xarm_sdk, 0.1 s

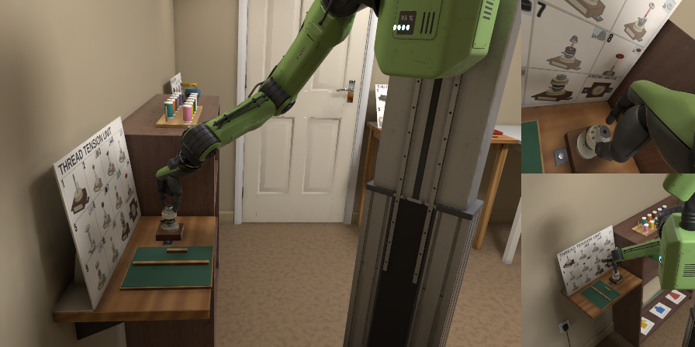R 309 -505 91, 0 -4 -100, 2 -100 4, 18, tips 15 24 124, 15 70 125, 6 43 74, -10 40 66. Base. Camera 849 270 516, -72 -61 -34, -66 75 4
arm.set_servo_cartesian([309.4, -505.0, 91.5, 177.9, 0.1, 1.0])
arm.set_gripper_position(160)
arm.move_thumb(15.2, 23.8, 124.1)
arm.move_index(15.3, 70.2, 125.0)
arm.move_middle(6.2, 43.4, 74.2)
arm.move_ring(-9.8, 39.9, 66.2)
base.move(0.0, 0.0, 0.0)

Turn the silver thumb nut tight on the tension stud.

arm.set_servo_cartesian([309.1, -498.7, 89.8, 178.5, 0.1, 1.1])
arm.set_gripper_position(162)
arm.move_thumb(15.6, 24.2, 124.1)
arm.move_index(14.7, 70.7, 125.1)
arm.move_middle(6.2, 43.5, 74.3)
arm.move_ring(-9.8, 39.9, 65.9)
